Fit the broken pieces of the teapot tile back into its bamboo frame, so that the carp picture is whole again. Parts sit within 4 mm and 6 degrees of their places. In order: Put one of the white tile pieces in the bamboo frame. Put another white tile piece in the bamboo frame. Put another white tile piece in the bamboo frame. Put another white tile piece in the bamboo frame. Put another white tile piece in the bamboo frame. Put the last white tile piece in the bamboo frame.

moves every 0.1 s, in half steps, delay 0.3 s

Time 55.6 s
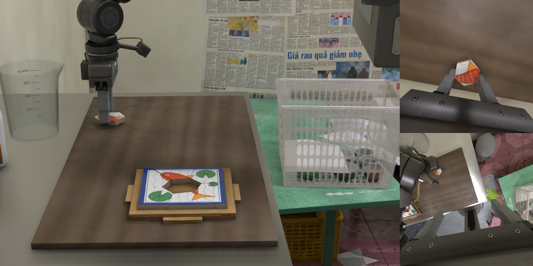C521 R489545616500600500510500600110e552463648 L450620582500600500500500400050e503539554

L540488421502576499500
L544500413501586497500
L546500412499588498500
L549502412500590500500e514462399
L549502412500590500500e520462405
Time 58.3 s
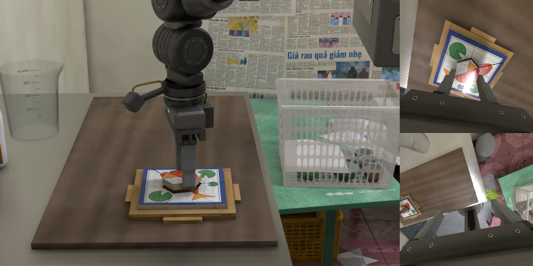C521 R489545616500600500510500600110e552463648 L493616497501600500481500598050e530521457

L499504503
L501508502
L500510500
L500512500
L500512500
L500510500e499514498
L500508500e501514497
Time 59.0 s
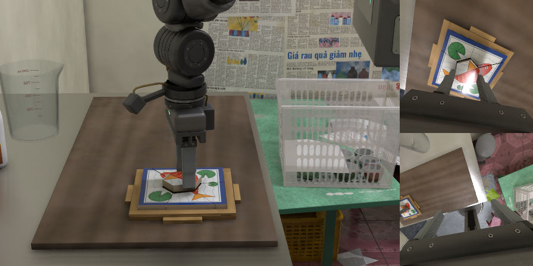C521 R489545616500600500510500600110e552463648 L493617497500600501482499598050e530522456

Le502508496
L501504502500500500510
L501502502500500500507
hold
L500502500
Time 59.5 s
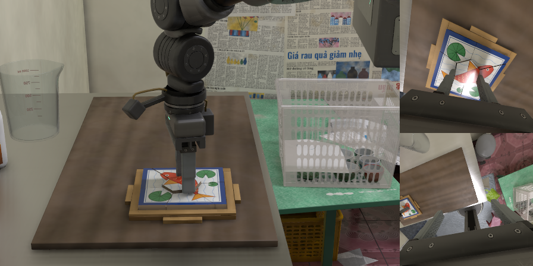C521 R489545616500600500510500600110e552463648 L493619497500600500482500598050e530525456

hold
hold
L503486501
L506466501500500500540
L509438504500500500540
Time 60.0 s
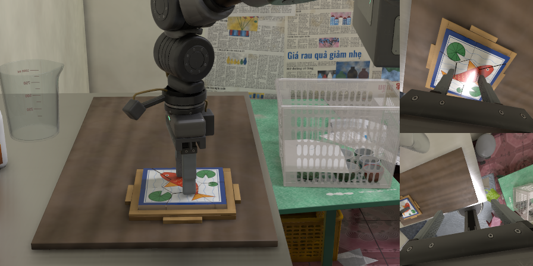C521 R489545616500600500510500600110e552463648 L493619497500600500482500598057e530525456

L512420504498500501540
L514416503499500498536
L513428501499500498500e519452500
L508450502e515456502
L506468501e511468503
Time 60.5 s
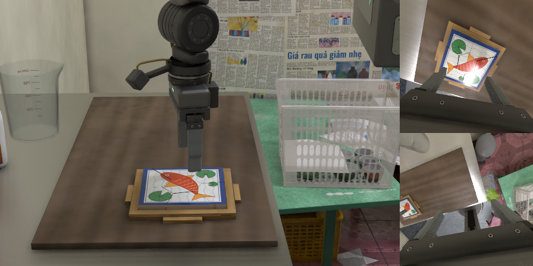C521 R489545616500600500510500600110e552463648 L495608497500600500482500598089e533519455

L503488501e505480504
Le503490501
L500502500
hold
hold
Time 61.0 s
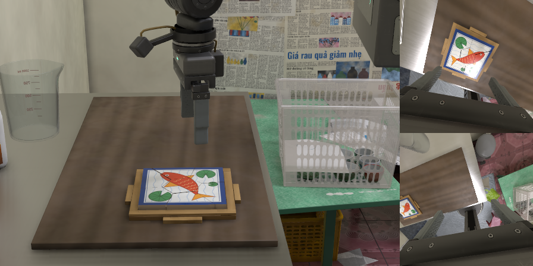C521 R489545616500600500510500600110e552463648 L497595498500600500482500598110e537511455

hold
hold
hold
hold
hold
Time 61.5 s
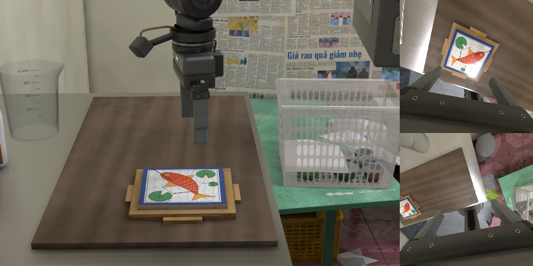C521 R489545616500600500510500600110e552463648 L497595498500600500482500598110e536511455

hold
hold
hold
hold
hold
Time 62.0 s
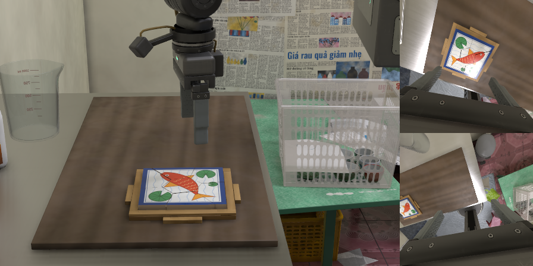C521 R489545616500600500510500600110e552463648 L497595498500600500482500598110e536511455

done
